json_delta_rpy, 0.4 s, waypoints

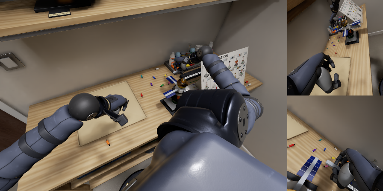R 316 -683 174, 6 5 -100, 93 -36 4, 2, tips 18 34 106, 18 57 108, 6 45 63, -10 42 56, -22 42 51. L 339 -202 237, 0 -1 -100, -25 97 -1, 10, tips 18 -29 106, 18 -65 108, 7 -43 74, -10 -40 66, -21 -40 59. Base. Head -51 51. Camera 98 -60 695, 40 -48 -78, -78 -63 0

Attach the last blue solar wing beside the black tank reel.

{"right": {"position": {"x": -65.2, "y": 14.5, "z": -10.9}, "rotation": {"roll": -0.1, "pitch": 0.1, "yaw": -0.3}, "grip": 0.00, "thumb": {"thumb_x": 0.4, "thumb_y": 2.9, "thumb_z": -1.9}, "index": {"index_x": 1.1, "index_y": -4.1, "index_z": -1.8}, "middle": {"middle_x": 0.0, "middle_y": 0.0, "middle_z": -0.1}, "ring": {"ring_x": -0.1, "ring_y": 0.2, "ring_z": -0.1}, "little": {"little_x": 0.4, "little_y": 0.0, "little_z": -0.2}}, "left": {"position": {"x": -0.1, "y": 0.3, "z": 0.1}, "rotation": {"roll": 0.0, "pitch": -0.1, "yaw": 0.0}, "thumb": {"thumb_x": 0.0, "thumb_y": 0.1, "thumb_z": 0.1}, "middle": {"middle_x": 0.0, "middle_y": -0.4, "middle_z": -0.5}, "ring": {"ring_x": -0.1, "ring_y": -0.1, "ring_z": -0.3}, "little": {"little_x": -0.5, "little_y": -0.1, "little_z": -0.7}}}
